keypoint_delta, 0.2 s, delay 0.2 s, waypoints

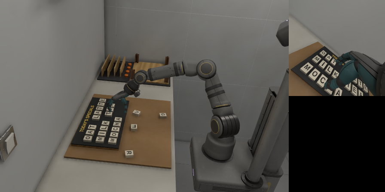R -88 770 1114, -2 98 -17, -100 -1 6, 64, tips 12 1 104, 18 77 105, 3 78 105. Base. Camera 939, 3 52 86, 100 -6 0

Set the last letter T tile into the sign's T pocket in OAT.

R501497500506500500497501500t500499500m500500500 B500501500
